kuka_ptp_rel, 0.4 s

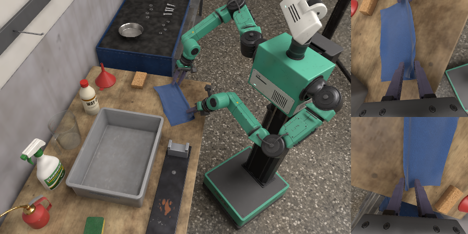R joints 74 124 -105 113 -95 40 -86, 281 -464 28, 33 -9 -94, 91 -23 34, 25. L joints 46 2 -89 100 33 -61 168, 335 -250 33, 15 -60 -79, -91 23 -35, 25. Torso joints 840. Camera 933 463 1116, -37 -52 -77, -83 56 2

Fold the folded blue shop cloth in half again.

R: PTP_REL {A1 -0.69, A2 0.92, A3 4.69, A4 0.43, A5 3.48, A6 7.82, A7 -1.57}
L: PTP_REL {A1 -2.88, A2 -1.45, A3 6.04, A4 1.96, A5 3.53, A6 -6.88, A7 -3.26}
